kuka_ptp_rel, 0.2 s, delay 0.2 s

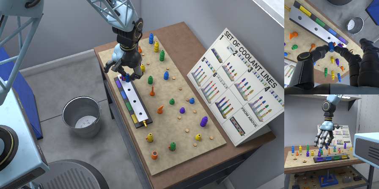R joints 10 33 26 120 -20 32 -84, 595 126 150, -3 5 -100, -41 91 6, 14, tips 0 -20 175, 30 94 177, 0 17 177, -30 94 176. Torso joints 581. Base. Camera 297 -450 957, 30 47 -83, 84 -54 0

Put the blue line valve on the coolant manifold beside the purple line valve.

PTP_REL {A1 0.04, A2 0.26, A3 -0.16, A4 0.01, A5 -0.19, A6 -0.28, A7 -0.02}
GRIP(0.4)
